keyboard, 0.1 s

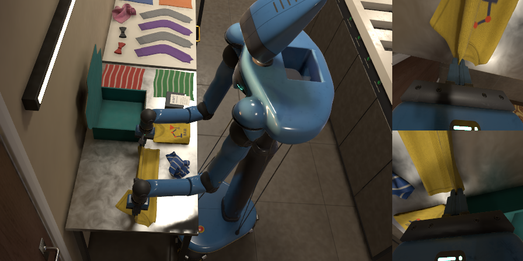R -74 1563 1101, -11 99 -1, -99 -11 -1, 4. L -72 1563 715, -11 99 0, 99 11 1, 4. Base. Camera 1653, 10 79 61, 99 -13 0

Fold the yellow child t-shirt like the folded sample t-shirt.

R> d7 r7 j1 x3 L> d7 r7 j1 x4
